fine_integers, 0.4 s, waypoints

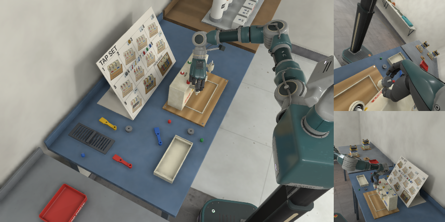R 351 -463 982, 0 0 -100, -9 100 0, 37, tips 15 20 124, 24 73 125, 6 73 125, -10 40 64, -22 40 57. Base. Camera 469 510 2042, 1 -60 -80, -99 -11 7
35068,-46335,98192,-1432,31358,8,3727,1489,2039,12414,2380,7280,12530,597,7253,12465,-991,4013,6423,-2195,3980,5652,0,0,0

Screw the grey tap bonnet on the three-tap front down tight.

34998,-46308,98205,-14612,27895,10,3755,1515,2014,12413,2375,7221,12526,597,7353,12565,-997,4015,6543,-2102,3979,5927,-2,0,0
